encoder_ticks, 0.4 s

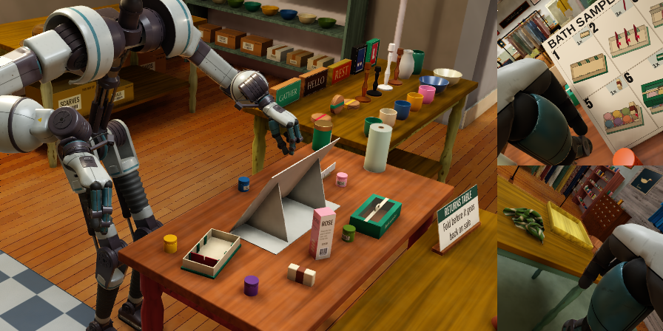R joints -12 77 32 121 34 -62 54, 614 -608 253, 27 -21 -94, 88 -35 33, 30, tips 21 23 153, 22 93 155, 8 54 93. L joints 23 52 -17 139 14 -74 46, 578 264 140, 31 3 -95, -95 1 -31, 0, tips 22 -46 153, 24 -70 155, 9 -54 93. Torso joints 509. Base. Camera 1599 -1420 1039, -52 73 -44, 80 60 6
1916,2920,2409,3422,2431,1341,2662,30,21,23,153,22,93,155,8,54,93,2313,2634,1852,3625,2211,1208,2576,0,22,-46,153,24,-70,155,9,-54,93,509,0,0,2048

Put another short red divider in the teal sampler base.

1916,2921,2411,3423,2431,1339,2662,30,21,22,153,22,93,155,9,54,93,2199,2709,1936,3637,2113,1184,2631,0,22,-45,153,24,-70,155,9,-54,94,508,0,0,2048
